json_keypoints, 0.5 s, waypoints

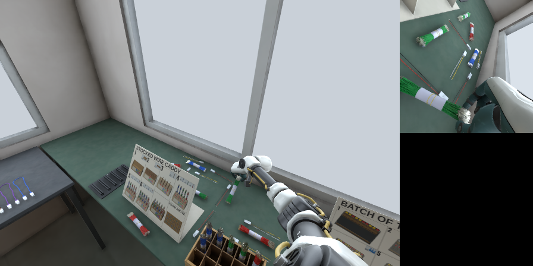R 433 -653 869, 7 -30 -95, 97 26 -1, 11, tips 15 28 124, 15 65 126, 7 44 70, -10 41 62, -21 40 56. Base. Head -40 32. Camera 59 -65 1573, 65 -55 -53, -64 -76 0
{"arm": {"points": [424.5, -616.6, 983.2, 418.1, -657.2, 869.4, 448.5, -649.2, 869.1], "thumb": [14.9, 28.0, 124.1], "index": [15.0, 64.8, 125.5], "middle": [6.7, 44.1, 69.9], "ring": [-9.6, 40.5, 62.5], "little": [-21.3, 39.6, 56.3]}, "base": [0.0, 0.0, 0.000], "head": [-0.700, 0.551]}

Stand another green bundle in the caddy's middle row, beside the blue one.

{"arm": {"points": [435.6, -656.6, 1072.2, 425.4, -659.3, 952.2, 444.7, -654.1, 952.1], "thumb": [15.6, 31.6, 123.4], "index": [15.5, 61.4, 125.1], "middle": [6.6, 44.0, 69.7], "ring": [-9.7, 40.6, 62.4], "little": [-21.1, 39.5, 56.2]}, "base": [-0.1, 0.1, 0.000], "head": [-0.698, 0.551]}
